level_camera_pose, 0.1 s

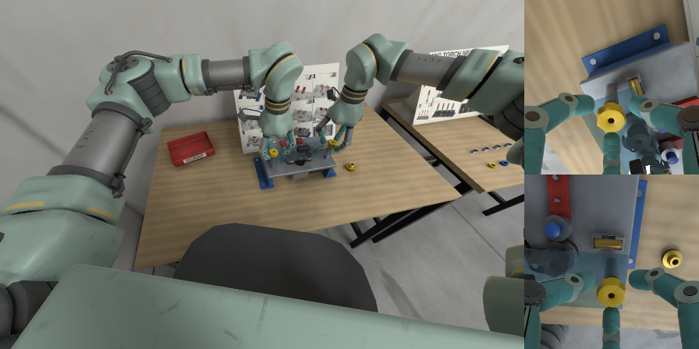R 231 394 431, 0 100 0, 97 0 -24, 39, tips 0 -27 146, 24 14 146, -24 14 146. L 35 394 388, 0 100 0, -35 0 94, 39, tips 0 27 147, 24 -13 146, -24 -14 146. Base. Camera 546, 0 80 60, 100 0 0
R558598358500600500597500476039t500500500i500500500m500500500 L509598347500600500465500594039t500500500i500500500m500500500 B500500500

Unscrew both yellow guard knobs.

R558598358499600500560500420039t500499500i500499500 L509599347500600500532500595039m501500500
